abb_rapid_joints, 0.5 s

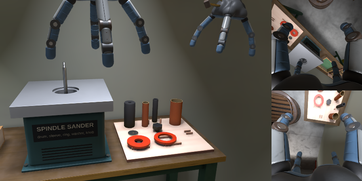R joints 36 79 -83 103 -98 93 -78, 673 -77 382, 2 11 -99, 81 -59 -5, 195, tips 0 -110 179, 109 0 179, 0 109 179, -109 0 179. L joints 92 76 -83 140 86 -102 48, 424 409 408, 4 -4 -100, -100 -3 -3, 195, tips 0 110 179, 110 0 179, 0 -110 179, -110 0 179. Torso joints 486. Base. Camera -121 460 475, 93 -23 -29, -24 -97 2
T_ROB_R: MoveAbsJ [36.0,78.8,-83.5,103.4,-98.1,92.7,-77.5], vmax, fine, tool0;
T_ROB_R: g_MoveTo 195.4;
T_ROB_R: Set_thumb [0.0,-109.6,178.9];
T_ROB_R: Set_index [109.4,0.0,179.0];
T_ROB_R: Set_middle [0.0,109.4,179.0];
T_ROB_R: Set_ring [-109.4,0.0,179.0];
T_ROB_L: MoveAbsJ [92.4,75.8,-83.1,140.0,85.7,-102.2,47.9], vmax, fine, tool0;
T_ROB_L: g_MoveTo 195.4;
T_ROB_L: Set_thumb [0.0,109.7,178.8];
T_ROB_L: Set_index [109.8,0.0,178.8];
T_ROB_L: Set_middle [0.0,-109.8,178.8];
T_ROB_L: Set_ring [-109.7,0.0,178.9];
Set_torso [485.8];
Set_base [0.0,0.0,0.0];

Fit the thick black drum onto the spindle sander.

T_ROB_R: MoveAbsJ [36.4,78.6,-83.5,102.6,-97.9,92.5,-78.8], vmax, fine, tool0;
T_ROB_L: MoveAbsJ [90.9,76.1,-83.1,139.6,85.7,-102.4,49.1], vmax, fine, tool0;
Set_base [18.8,-23.1,-2.5];
